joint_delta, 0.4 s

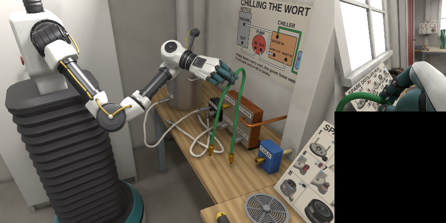R joints 18 39 105 -26 -84 102, 496 -557 406, 67 -39 -63, -17 -91 39, 5, tips 17 32 125, 26 52 126, 7 52 127, -10 43 55, -22 42 51. Torso joints 405. Base. Camera -20 -1105 726, 38 77 -51, 88 -47 -5

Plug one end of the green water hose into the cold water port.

R510500474480497505495t503541480i491478490m497481488r499499500l500500500 B500500500
